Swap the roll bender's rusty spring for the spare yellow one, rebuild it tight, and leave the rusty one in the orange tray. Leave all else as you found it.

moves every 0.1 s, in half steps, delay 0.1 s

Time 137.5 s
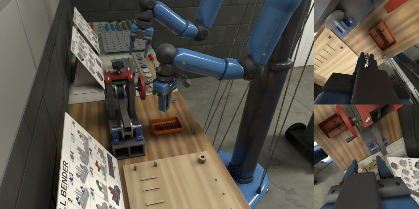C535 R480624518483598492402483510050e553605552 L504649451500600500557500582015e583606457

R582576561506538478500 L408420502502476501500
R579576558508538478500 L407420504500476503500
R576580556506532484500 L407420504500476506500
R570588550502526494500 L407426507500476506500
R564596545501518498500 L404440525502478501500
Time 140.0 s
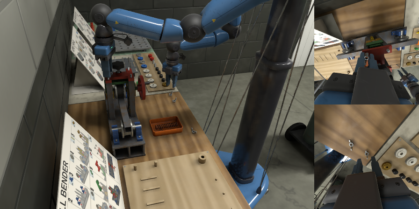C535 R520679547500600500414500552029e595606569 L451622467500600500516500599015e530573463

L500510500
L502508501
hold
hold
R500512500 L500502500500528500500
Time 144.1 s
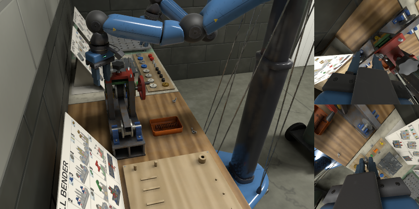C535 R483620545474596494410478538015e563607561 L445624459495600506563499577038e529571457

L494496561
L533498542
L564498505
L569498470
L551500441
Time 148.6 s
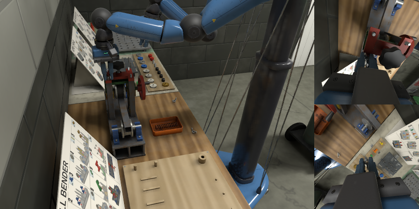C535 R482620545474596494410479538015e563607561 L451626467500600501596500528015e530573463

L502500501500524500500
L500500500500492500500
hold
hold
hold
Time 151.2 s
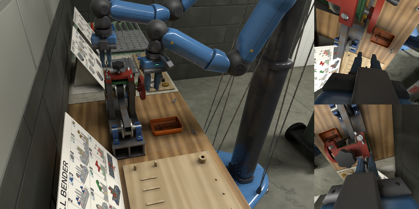C535 R447620484499600500401499487015e515572525 L497634459494600500590506543029e573603459

L599560517501486490500
L596562517500488494500
L591568518500490497500
L583576517501492498500
L573584516
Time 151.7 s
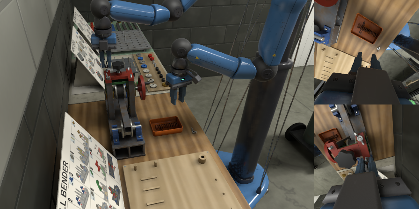C535 R447620484499600500401499487015e515572525 L523652463500600500585500553029e599608459

L566590512500498500500
L560588510
L552578511
L539558507
L523534504
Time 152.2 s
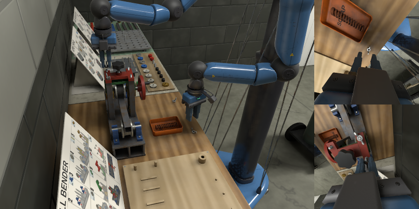C535 R447620484499600500401499487015e515572525 L540675466500600500584500555029e618607457

L510516504
L502504501
hold
hold
hold
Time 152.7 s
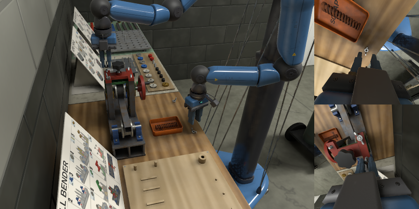C535 R447620484499600500401499487015e515572525 L542679467500600500584500555029e620607456

R501498498
hold
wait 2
R500502500
R500506500
R499510502
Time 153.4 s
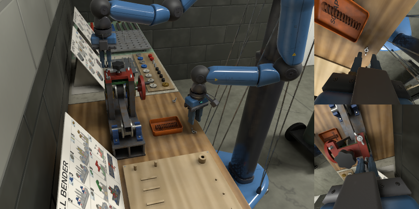C535 R447620484499600500401499487015e515572525 L542679467500600500584500555029e620607456

R499510502
R499510502
R500510500
R500510500
R500510500
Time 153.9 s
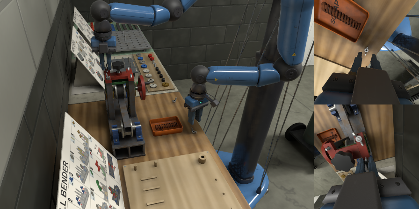C535 R447623484499600501401499487015e515572525 L542679467500600500584500555029e620607456

R500506500
hold
hold
R501502498500528500500 L501512498
R501502498500558500500 L501524498500498500500
R501502498500568500500 L500532497
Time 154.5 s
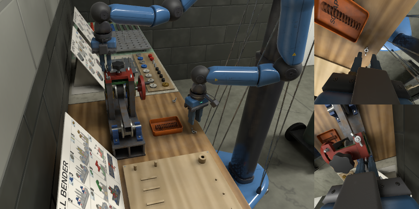C535 R447625484500600501400500495015e515572525 L542680467500600500584500555029e620607457

R501502498500562500515 L500538497500498500500
R501502498499538502500 L501540498
R501502498499514502500 L503538497500498500500
R501502498500504500500 L503534497
L501526498502498501500
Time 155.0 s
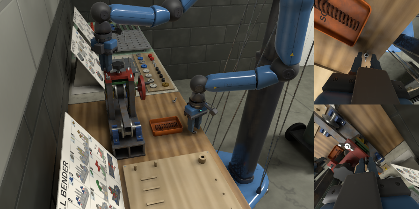C535 R447625484499600500407499537018e515573525 L542690466500600500583500556029e618607457

L501514498
L500502500500498500471
hold
hold
hold
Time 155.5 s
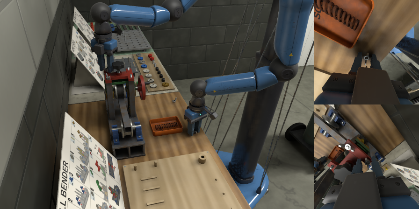C535 R447625484500600500407499538030e515572525 L542694466500600500582500558029e617607457

hold
hold
L501498498
L500486500
R499498502497500500508 L500470500
R496496502492500503500 L498456499
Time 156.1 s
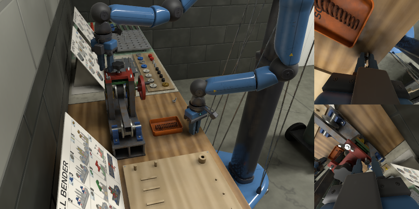C535 R447625484500600500407499538030e515572525 L542693466500600500582500557015e618607457

R490496499486500504500 L495448493499500502500
R473498479490500502500 L483440480499496504500
R455498463 L471430467499492507500
R452498488 L460418455499490507500
R459498528 L454410449498488509500
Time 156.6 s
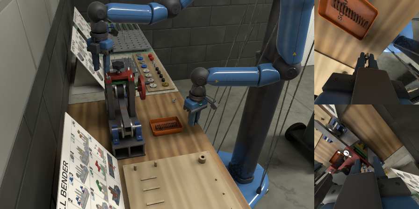C535 R441624480498600493407500538038e511567524 L539677462496600500580503560015e620607458

R484498561499500502500 L454408449498488509500
R517498575 L454408452498488509500
R545502558 L456406454496488510500
R558500521 L457404452498488511500
R546500471 L455404448498488511500
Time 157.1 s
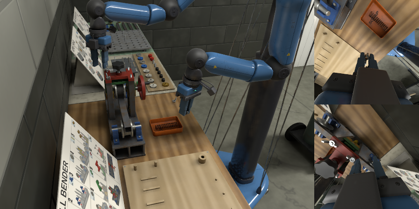C535 R440624492497600492408500538038e513575532 L526651447487599498572511569015e612608460

R519502435 L455406445499488510500
R485502429 L458414448498488509500
R457500439 L461424453499490507500
R449498480 L468440464499492507500
R454498526 L479460479498494509500
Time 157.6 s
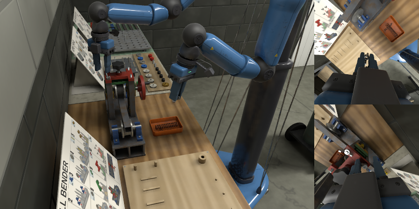C535 R442624479498600493407500538038e511568525 L515626434478598495563518576015e594608456

R480498560 L490478494496498507500
R514496576 L499490502
R540498561
R556500530
R551502486
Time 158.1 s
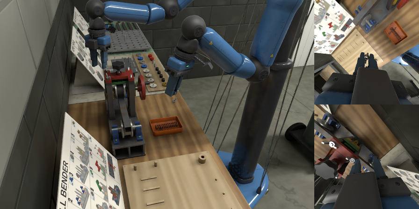C535 R439624492497600492407500538038e513574532 L511620431474596493560522577015e591608455

R527502444
R496502428
R467500434
R451498465
R453498512
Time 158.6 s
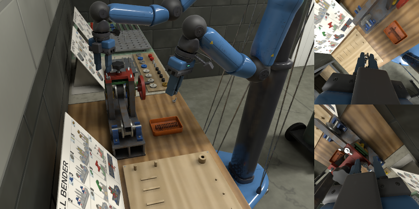C535 R443624480497600493407500538038e512569525 L512620431474596493560522577015e591608455

R470498550
R501498569
R530500569
R550500543
R556500503
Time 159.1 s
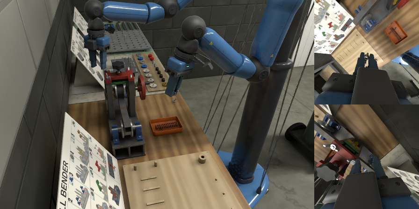C535 R438624491497600492407500538038e512572531 L511621431474596493560522577015e591608455

R538500456
R511502430
R477502432
R451500450
R450498494
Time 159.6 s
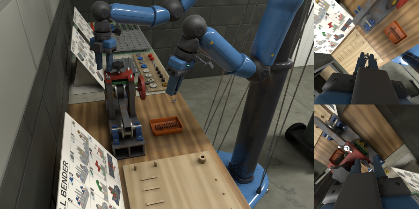C535 R444624482497600493407500538038e513571526 L512620431474596493560522577015e591608455

R462496538
R489498567
R521498576
R546500553
R559500517
